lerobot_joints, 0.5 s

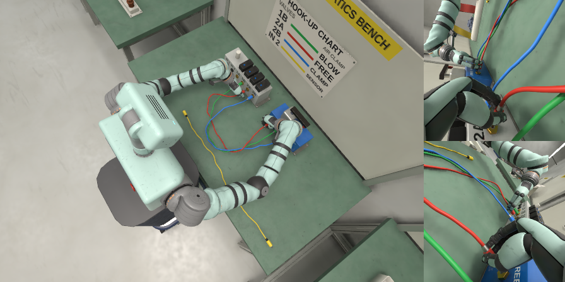R joints 59 26 -29 62 107 -93 -41, 586 -91 65, 12 6 -99, -5 100 6, 8, tips 13 28 104, 19 48 105, 4 48 105. L joints 41 25 -15 87 83 -83 -48, 584 126 64, 49 -4 -87, -3 100 -6, 7, tips 12 -29 105, 20 -46 105, 9 -50 105. Torso joints 251. Base. Camera 58 -301 1183, 21 25 -95, 83 -56 4
{"right_j1.pos": 59.3, "right_j2.pos": 26.4, "right_j3.pos": -29.0, "right_j4.pos": 62.1, "right_j5.pos": 107.5, "right_j6.pos": -92.7, "right_j7.pos": -41.1, "right_grip.pos": 10, "right_thumb_x.pos": 12.7, "right_thumb_y.pos": 27.8, "right_thumb_z.pos": 104.1, "right_index_x.pos": 18.8, "right_index_y.pos": 47.9, "right_index_z.pos": 105.1, "right_middle_x.pos": 3.8, "right_middle_y.pos": 48.5, "right_middle_z.pos": 105.2, "left_j1.pos": 40.5, "left_j2.pos": 24.9, "left_j3.pos": -14.5, "left_j4.pos": 87.2, "left_j5.pos": 82.6, "left_j6.pos": -82.8, "left_j7.pos": -48.1, "left_grip.pos": 8, "left_thumb_x.pos": 12.1, "left_thumb_y.pos": -28.5, "left_thumb_z.pos": 104.9, "left_index_x.pos": 20.3, "left_index_y.pos": -45.8, "left_index_z.pos": 104.7, "left_middle_x.pos": 8.9, "left_middle_y.pos": -49.7, "left_middle_z.pos": 104.6, "t1.pos": 250.8, "forward.pos": 0.0, "left.pos": 0.0, "turn_left.pos": 0.0}

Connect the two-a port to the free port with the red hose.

{"right_j1.pos": 65.1, "right_j2.pos": 22.8, "right_j3.pos": -27.9, "right_j4.pos": 47.8, "right_j5.pos": 107.6, "right_j6.pos": -92.7, "right_j7.pos": -48.7, "right_grip.pos": 0, "right_thumb_x.pos": 15.8, "right_thumb_y.pos": 57.5, "right_thumb_z.pos": 89.1, "right_index_x.pos": 17.0, "right_index_y.pos": 32.4, "right_index_z.pos": 97.9, "right_middle_x.pos": 4.4, "right_middle_y.pos": 31.5, "right_middle_z.pos": 96.2, "left_j1.pos": 44.9, "left_j2.pos": 23.5, "left_j3.pos": -14.3, "left_j4.pos": 78.3, "left_j5.pos": 83.2, "left_j6.pos": -81.0, "left_j7.pos": -53.0, "left_grip.pos": 0, "left_thumb_x.pos": 15.1, "left_thumb_y.pos": -60.6, "left_thumb_z.pos": 88.9, "left_index_x.pos": 17.3, "left_index_y.pos": -34.8, "left_index_z.pos": 99.7, "left_middle_x.pos": 3.9, "left_middle_y.pos": -32.7, "left_middle_z.pos": 95.6, "t1.pos": 250.8, "forward.pos": -0.5, "left.pos": 0.0, "turn_left.pos": 0.0}
